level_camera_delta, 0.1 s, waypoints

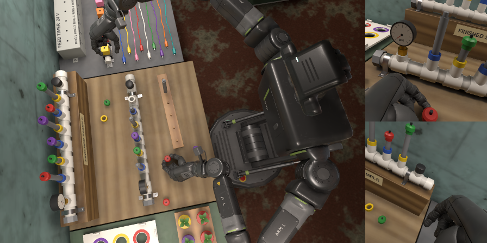R -267 779 490, 5 97 -24, -98 0 -18, 25, tips 16 19 124, 15 75 125, 6 44 74, -10 41 66, -21 39 59. L -53 973 122, -48 68 55, 76 0 65, 11, tips 16 -29 124, 15 -65 126, 7 -45 63, -10 -43 56, -22 -42 51. Base. Camera 991, 0 96 28, 100 0 0

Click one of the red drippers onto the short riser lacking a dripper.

R500500500t500500500m500500499r500500500l500499500 L499500500499499500489t500498499i501502499m500501500r500500500l500500500 B500500500
